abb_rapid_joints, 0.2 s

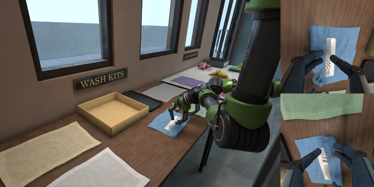R joints -13 -33 115 -22 -31 -152, 354 -188 60, 23 0 -97, -97 2 -23, 30, tips 0 -24 145, 12 24 146, -12 24 146. L joints -58 -11 100 -49 -65 -109, 363 -39 60, 23 1 -97, 97 2 23, 15, tips 0 15 143, 12 -16 145, -12 -17 145. Torso joints 738. Base. Camera 52 669 546, 58 -71 -41, -76 -64 4
T_ROB_R: MoveAbsJ [-13.0,-33.4,115.3,-22.0,-31.4,-152.3], vmax, fine, tool0;
T_ROB_R: g_MoveTo 30.5;
T_ROB_R: Set_thumb [0.0,-23.9,145.0];
T_ROB_R: Set_index [11.5,23.9,146.2];
T_ROB_R: Set_middle [-11.5,23.6,146.0];
T_ROB_L: MoveAbsJ [-58.2,-10.8,99.8,-49.4,-65.4,-108.6], vmax, fine, tool0;
T_ROB_L: g_MoveTo 15.2;
T_ROB_L: Set_thumb [0.0,15.4,143.2];
T_ROB_L: Set_index [11.5,-16.3,145.0];
T_ROB_L: Set_middle [-11.5,-17.3,144.9];
Set_torso [738.5];
Set_base [0.0,0.0,0.0];

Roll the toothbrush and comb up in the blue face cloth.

T_ROB_R: MoveAbsJ [-10.4,-31.1,115.6,-16.6,-37.4,-157.4], vmax, fine, tool0;
T_ROB_R: g_MoveTo 14.3;
T_ROB_R: Set_thumb [0.0,-19.9,144.0];
T_ROB_R: Set_index [11.5,20.9,146.2];
T_ROB_R: Set_middle [-11.5,21.6,146.0];
T_ROB_L: MoveAbsJ [-53.0,-12.3,102.5,-42.6,-63.4,-116.2], vmax, fine, tool0;
T_ROB_L: g_MoveTo 7.6;
T_ROB_L: Set_thumb [0.0,7.4,141.2];
T_ROB_L: Set_index [11.5,-9.3,144.0];
T_ROB_L: Set_middle [-11.5,-10.3,143.9];
